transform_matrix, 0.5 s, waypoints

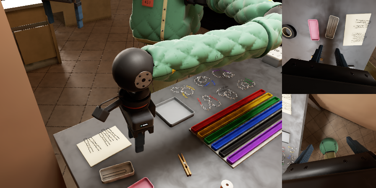R 677 -159 276, 0 0 -100, 0 -100 0, 110. L 951 217 112, 0 0 -100, -74 -68 0, 40. Camera 1319 378 566, -74 -29 -61, -37 93 0
right matrix: 1.000 0.001 -0.002 0.677 0.001 -1.000 -0.001 -0.159 -0.002 0.001 -1.000 0.276; gripper: 0.110
left matrix: 0.676 -0.737 0.001 0.951 -0.737 -0.676 0.002 0.217 -0.001 -0.002 -1.000 0.112; gripper: 0.040

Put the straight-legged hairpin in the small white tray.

done
